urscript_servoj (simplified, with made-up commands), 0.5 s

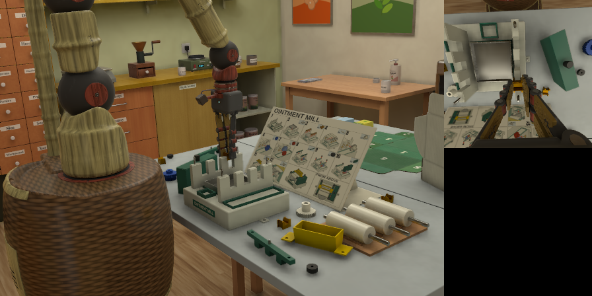R joints -8 -3 39 113 1 30 2, 430 55 848, 0 0 -100, -10 100 0, 19. Torso joints 150. Base. Camera -219 -1152 1254, 44 85 -28, 88 -47 -6
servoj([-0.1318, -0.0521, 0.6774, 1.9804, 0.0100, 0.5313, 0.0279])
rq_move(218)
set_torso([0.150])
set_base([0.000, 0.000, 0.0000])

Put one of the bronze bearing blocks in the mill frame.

servoj([-0.1304, -0.0347, 0.6930, 1.9757, 0.0108, 0.5027, 0.0257])
rq_move(238)
